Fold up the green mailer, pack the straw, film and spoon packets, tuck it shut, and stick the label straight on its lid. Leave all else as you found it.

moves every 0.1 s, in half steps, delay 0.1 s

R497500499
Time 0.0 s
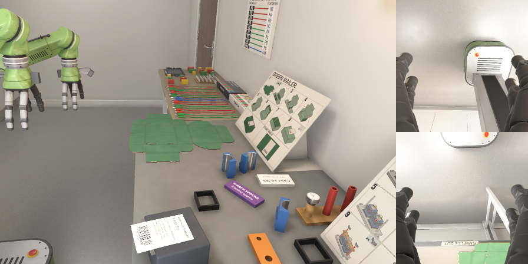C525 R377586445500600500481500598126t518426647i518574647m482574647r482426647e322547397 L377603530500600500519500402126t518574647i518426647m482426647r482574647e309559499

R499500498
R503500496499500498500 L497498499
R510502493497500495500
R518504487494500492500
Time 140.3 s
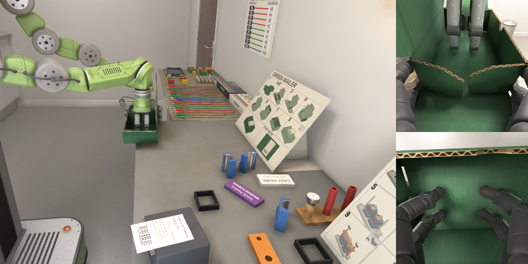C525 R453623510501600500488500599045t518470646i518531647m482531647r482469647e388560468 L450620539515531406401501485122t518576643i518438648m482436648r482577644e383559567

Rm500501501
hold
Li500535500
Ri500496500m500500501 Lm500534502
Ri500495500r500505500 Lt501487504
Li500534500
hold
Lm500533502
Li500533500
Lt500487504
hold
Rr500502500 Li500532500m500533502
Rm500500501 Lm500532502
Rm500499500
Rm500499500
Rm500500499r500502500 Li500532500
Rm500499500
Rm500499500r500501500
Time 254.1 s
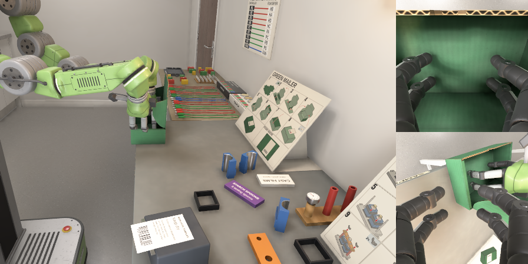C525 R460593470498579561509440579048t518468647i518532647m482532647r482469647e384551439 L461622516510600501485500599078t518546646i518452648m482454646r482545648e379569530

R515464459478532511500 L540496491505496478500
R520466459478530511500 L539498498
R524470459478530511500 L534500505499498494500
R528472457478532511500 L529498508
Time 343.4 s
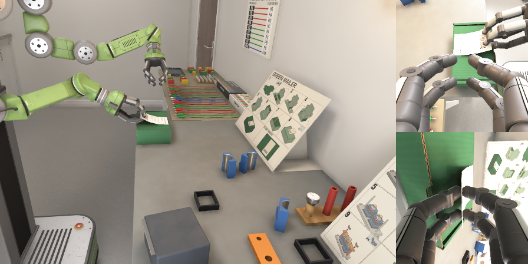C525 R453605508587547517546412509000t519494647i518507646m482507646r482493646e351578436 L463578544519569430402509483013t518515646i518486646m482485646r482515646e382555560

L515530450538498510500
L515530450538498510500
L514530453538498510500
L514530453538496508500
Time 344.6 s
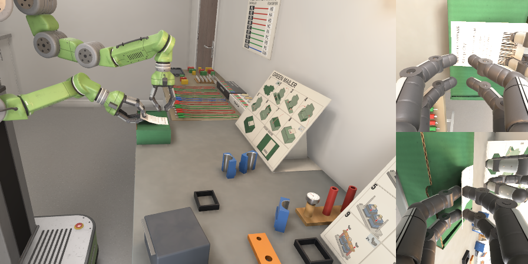C525 R453605508587547517546412508000t519494647i518507646m482507646r482493646e351578436 L472601517500600500402500482013t518515646i518486646m482485646r482515646e398554533

L493550490
Ri500498499m500499499r500502499 L495536498
R496496502t500501500i500499500m500499500r500501500 L495524503499500498500i500498501
R496492502t500499500i500501500m500501500r500499500
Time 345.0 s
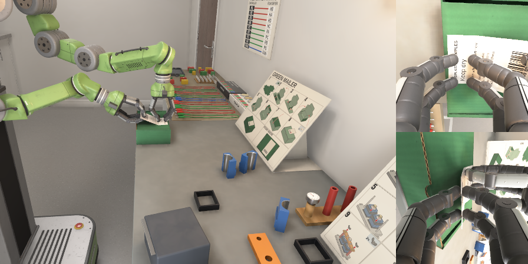C525 R452605508587547517546412509000t519493647i518507646m482507646r482493647e351578436 L472608514501600500402501482012t518515646i518487645m482487645r482515646e397556532

R491488500i500502500r500499500 Li500497502m500497502
R486486498t500499499i500503500m500503500r500498499 Li500498501m500498501
Rt500499499i500503500m500503500r500499499 Lt500496499i500503499m500503499r500495498
R488492499t500497498i500506500m500506500r500497498 Lt500493498i500507498m500507498r500490497
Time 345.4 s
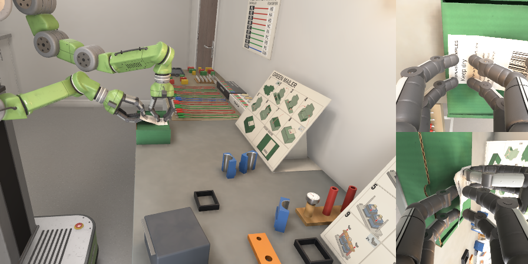C525 R452603508587547517546412509006t518488649i518509646m482509646r482487649e351577436 L472608514501600500402501482012t518516646i518488645m482488645r482516646e397556533

Rt500496497r500497497 Lt500491497i500509497m500509497r500488496
Rm500504500 Lt500490497i500509497m500509497r500491497
Rr500501497 Lt500493498i500504498m500504498r500495498
Rt501502498 Lt500499501i500499500m500500501r500498500
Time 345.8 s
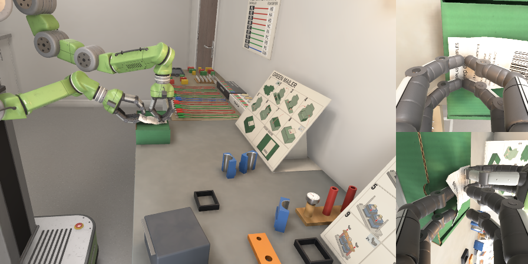C525 R451603508587547517546412508016t518483647i518514646m482514646r482482647e351577435 L472609514500600499402500482000t518509643i518496643m482495643r482507643e397557533

Rt501502499i500498499m500498499r500504498 Lt500501502i500497501m500498501r500501501
Rr500504499 Lt500502502i500495502m500496502r500502502
Lt500503502i500495502m500495502r500504502
Rt500501500i500499500m500499500 Li500495502m500495502
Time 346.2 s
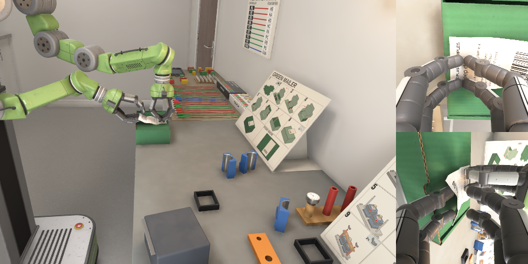C525 R451603508587547517546412508014t519483646i518513646m482513646r482483646e351577435 L472609514501600500402501482000t518509643i518494643m482494643r482507643e397557533

Lt500504502i500494502m500494502r500505502
Lt500504503i500494503m500494503
Lr500506503
Rt500501500 Li500494503m500494503
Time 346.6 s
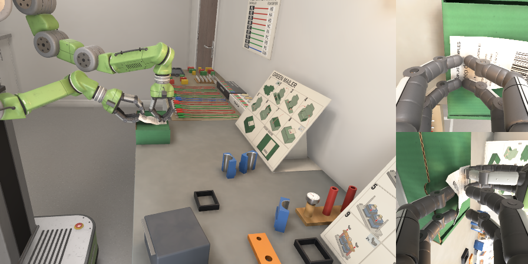C525 R451602507587547517546412508013t519484646i518513646m482512646r482484646e351577435 L472608514501600500402501482001t518510644i518492644m482492643r482508644e397557533

R494498501
R491498500 Lt500505502
R491498500t500502500i500502501m500503501r500500501
R489498501 Li500494502
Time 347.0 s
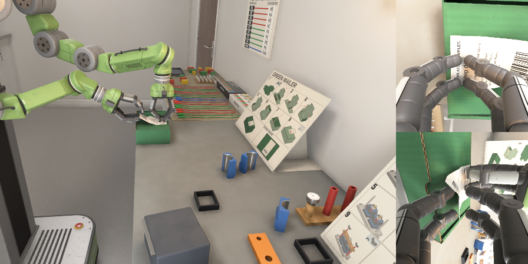C525 R450602507587547517546412508014t518483647i518513646m482512646r482486646e351577435 L472608514501600500402501482002t518510644i518492644m482492644r482509644e397557533

R482498500i500502501
R479500497 Lr500505502
R478500495 L495520503
R480500496
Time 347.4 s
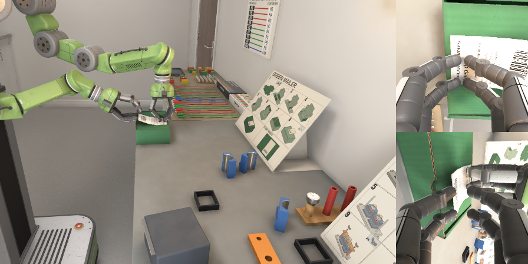C525 R446602507587547517546412508014t518485647i518515647m482515646r482485647e350576432 L472608514501600500402501482003t518510644i518491644m482492644r482509644e397557533

R487500497
R496500500
hold
hold
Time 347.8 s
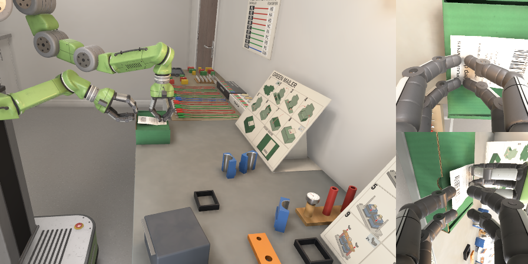C525 R444602506587547517546412508014t518485647i518515647m482515646r482485647e350576430 L472608514501600500402501482003t518510644i518491644m482492644r482509644e397557533

hold
hold
R502502504
hold
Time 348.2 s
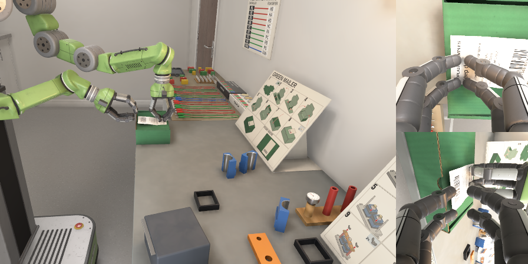C525 R444602506587547517546412508014t518485647i518515647m482515646r482485647e350576430 L472608514501600500402501482003t518510644i518491644m482492644r482509644e397557533

hold
hold
R512486456498504514500t500495500i500506500m500505500r500495500e479498499 L490500503501502502500
R524472414495508527500t500489500i500511500m500511500r500489500 L488484499501504502500
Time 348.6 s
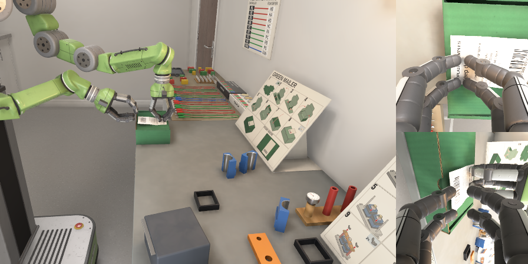C525 R444602506586548517547412509014t518485647i518515647m482515646r482485647e348576430 L472608514501600500402501482003t518510644i518491644m482491644r482509644e397557533

R533466399496516533500t500485500i500516500m500515500r500484500 L493482486501504502500
R536468411498522532500t500483500i500517500m500518500r500482500 L499488471i500498501m500497501r500502501
R539470421499528530500t500487500i500514500m500514500r500486500 L497514477
R542474428499530530500 L499532489
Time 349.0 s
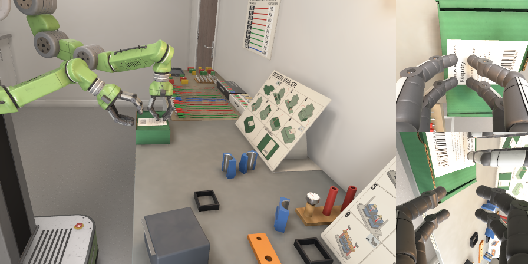C525 R450597488576564508564423505045t518469647i518530647m482530647r482470647e345574435 L471606511500600501401500484012t518514646i518486646m482486646r482514646e397555531

R544474436499532530500 L499528498
R548474443501530529500 L496518502i500498501
R552472447503530530500 L494502501i500497501m500498501
R553472449506530530500 L489486501t501501501i500497502
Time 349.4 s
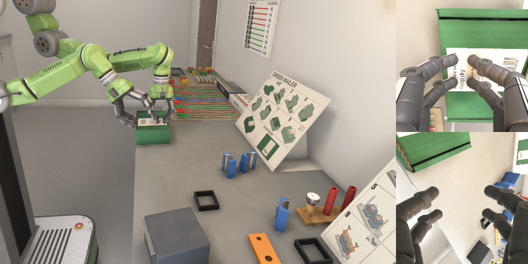C525 R460592473560580493579440488060t518462647i518538647m482538647r482462647e361570448 L471608510501600501401501484012t518514646i518487646m482486646r482514646e398556530

R550468453505530529500 L467482496m500498501
R542468459504528527500 L443484493m500499500
R522476473504518516500 L426494490i500501499m500501500
L428502491m500501500
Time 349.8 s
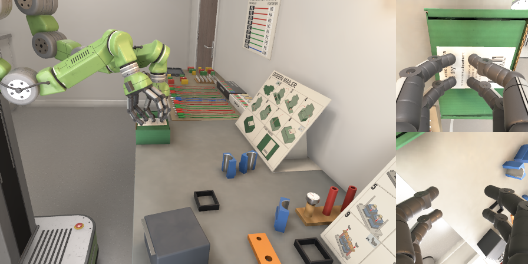C525 R470587465542590486585455471061t518462647i518538647m482538647r482462647e375563453 L466606509501600501401501484016t519515647i518484647m482484647r482515647e392557531

L451520495t499500500
L477534498
L496528500
L498514501
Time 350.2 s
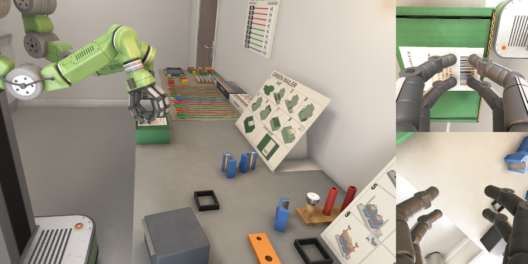C525 R470586463540591486585458468061t518462647i518538647m482538647r482462647e378561453 L456608507501600501401501484014t518515647i518486646m482486646r482515647e384560532

L499498503i500499501
L498482505t500499500m500498501
L496480520
L491490531m500499500
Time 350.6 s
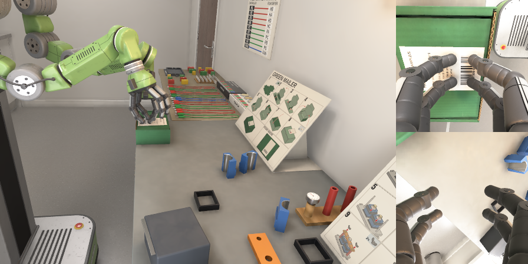C525 R471586463540591486585458468061t518462647i518538647m482538647r482462647e378562453 L456607508500600501401500484014t518515647i518485647m482485647r482515647e384559532

L489514528
L494530514
L498528505
L498512501t500503500i500497501m500497501r500502500
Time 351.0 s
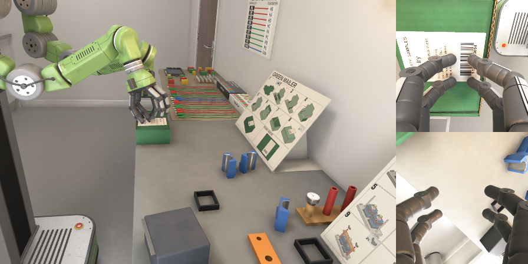C525 R470586463540591486585458468061t518462647i518538647m482538647r482462647e378561453 L455608512501600500401501484013t518515647i518486646m482486646r482515647e383561534

L497484504t500510500i500490501m500490501r500509500
L497452508496502500500t500517500i500482501m500482501r500517500
L499430525485502496500t500518500i500479500m500480500r500518500
L496430546475502495500t500514500i500484500m500484500r500515500
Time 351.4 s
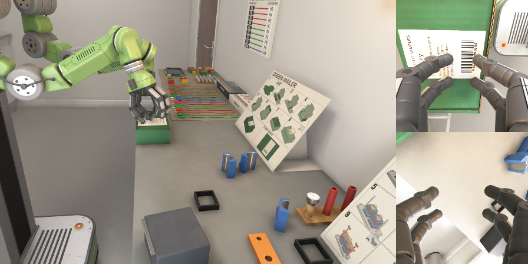C525 R471587463540591486585458468061t518462647i518538647m482538647r482462647e378562453 L456603513501600498401501484038t518528647i518474647m482473647r482526647e382558536

L494444561469500491500m500492500
L496454564464500491500i500497500
L498462563465502493500
L500462563465502493500
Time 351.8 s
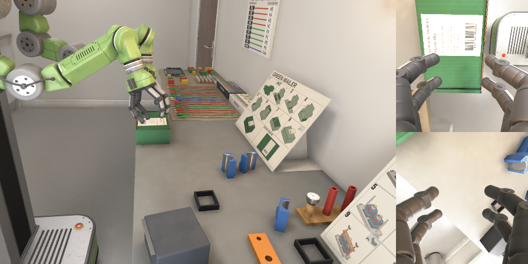C525 R470586463540591486585458468061t518462647i518538647m482538647r482462647e378561453 L455592525508597476401504484060t518538647i518462647m482463647r482537647e377556545

L500464563464502491500
L498464563464502491500
L495464563464502491500
L497464562467502492500
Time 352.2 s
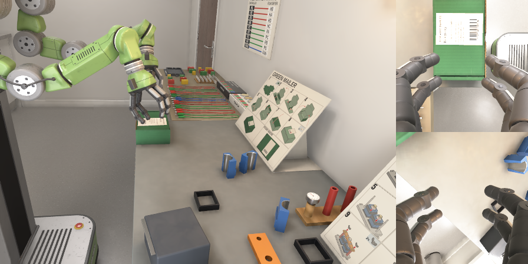C525 R471586463540591486585458468061t518462647i518538647m482538647r482462647e378561453 L455584537513587453401507485060t518538647i518462647m482463647r482538647e375554553

L497464562467502492500
L500466558467500492500
L499478538479500495500
L498492514492500497500
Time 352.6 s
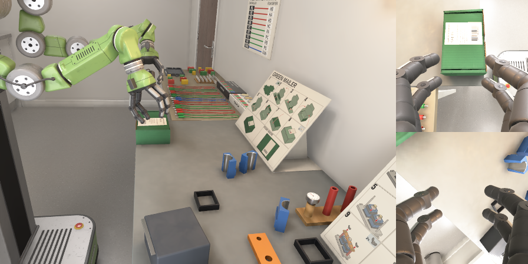C525 R470586464540591486585458468061t518462647i518538647m482538647r482462647e378561453 L455577549518573434402509483060t518538647i518462647m482463647r482538647e376551560

hold
hold
hold
hold
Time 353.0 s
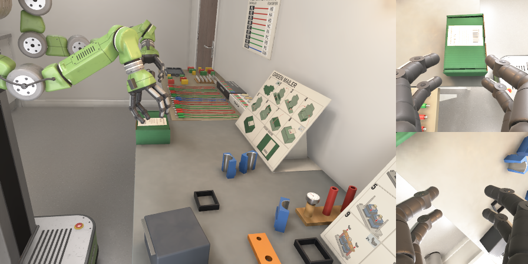C525 R470586463540591486585458468061t518462647i518538647m482538647r482462647e378561453 L455576549518572433402509484060t518538647i518462647m482463647r482538647e376551560

R497498499 L499498498
L499500498
R496498497
hold
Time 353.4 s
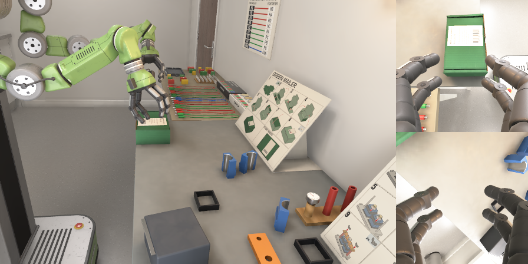C525 R470586463540591486585458468061t518462647i518538647m482538647r482462647e378561453 L455577549518572433402509484060t518538647i518462647m482463647r482538647e376551560

hold
R497498499
hold
hold
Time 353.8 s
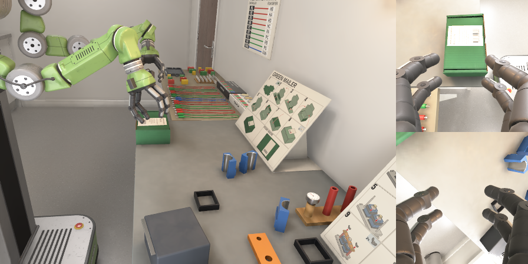C525 R470586463540591486585458468061t518462647i518538647m482538647r482462647e378561453 L455577549518572433402509484060t518538647i518462647m482463647r482538647e376551560

hold
hold
hold
hold
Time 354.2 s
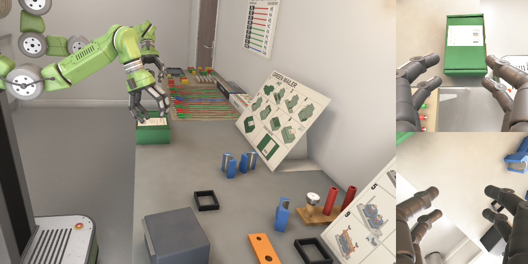C525 R470586463540591486585458468061t518462647i518538647m482538647r482462647e378561453 L455577549518572433402509484060t518538647i518462647m482463647r482538647e376551560

done
